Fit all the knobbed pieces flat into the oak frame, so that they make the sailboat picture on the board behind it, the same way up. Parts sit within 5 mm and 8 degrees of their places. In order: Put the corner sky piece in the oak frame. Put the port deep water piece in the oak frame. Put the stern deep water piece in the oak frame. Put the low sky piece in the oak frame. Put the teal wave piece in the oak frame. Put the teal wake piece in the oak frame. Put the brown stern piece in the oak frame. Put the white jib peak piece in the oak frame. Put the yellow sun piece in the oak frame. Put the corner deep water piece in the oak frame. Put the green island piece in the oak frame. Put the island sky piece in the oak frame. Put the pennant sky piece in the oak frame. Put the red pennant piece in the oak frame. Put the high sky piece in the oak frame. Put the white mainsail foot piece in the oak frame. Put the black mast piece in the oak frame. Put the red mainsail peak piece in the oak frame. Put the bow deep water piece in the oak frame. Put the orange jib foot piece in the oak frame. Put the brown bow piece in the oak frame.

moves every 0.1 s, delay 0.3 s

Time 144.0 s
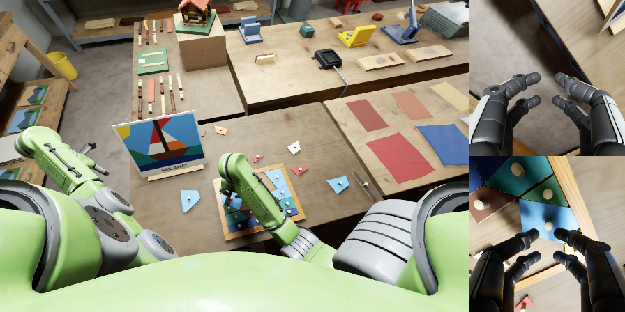C562 R500679306500600500403500523018t518483647i518517647m482517646r482483647e547636248 L361668317500600500590500457017t518517646i518484646m482484646r482516646e422609269 E500562

R559500537501478499500
R560500537501475499500
R561500532501473499500
R563499526501472499500
R566499514501474499500
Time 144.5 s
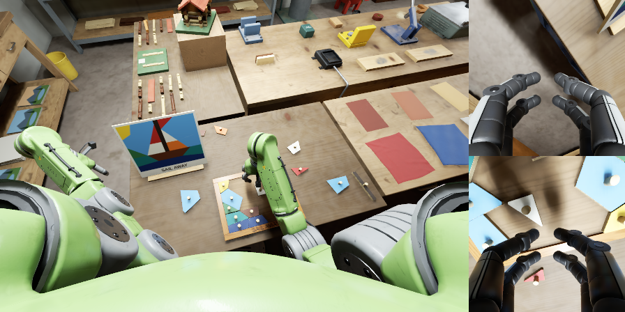C562 R526678324499600499400499491018t518483647i518517647m482517646r482483647e547634253 L361668317500600500590500457017t518517646i518484646m482484646r482516646e421609269 E500562

R569499502501477499500
R571500493501478499500
R571500489501478499500
R570500486500476498500
R569500483500475498500
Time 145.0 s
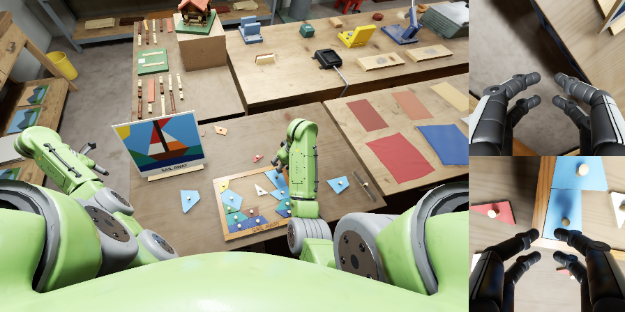C562 R560678332499600500414499448018t518483647i518517647m482517646r482483647e551630257 L361668317500600500590500457017t518517646i518484646m482484646r482516646e421609268 E500562

R569500480500475499500
R568500478500476499500
R562502480500478499500
R553503484501482498500
R536504490501488498500
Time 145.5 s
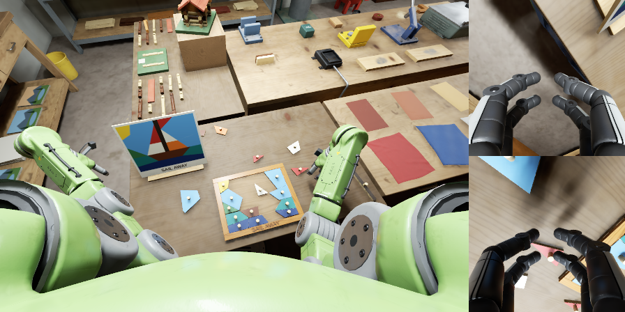C562 R595678324499600500444499417018t518483647i518517647m482517646r482483647e558627259 L361668317500600500590500457017t518517646i518484646m482484646r482516646e421609269 E500562

R519504494500494499500
R507503498
R502501499500499499500
hold
R500499499
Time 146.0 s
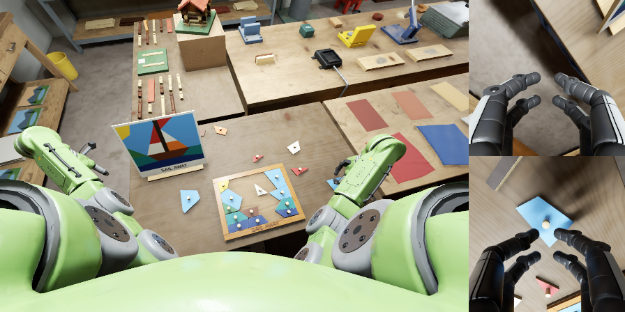C562 R615680318499600500465500407018t518483647i518517647m482517646r482483647e563626262 L361668317500600500590500457017t518517646i518484646m482484646r482516646e421609269 E500562

hold
hold
R500500499
hold
hold
R499507500e499495500 Le500501500
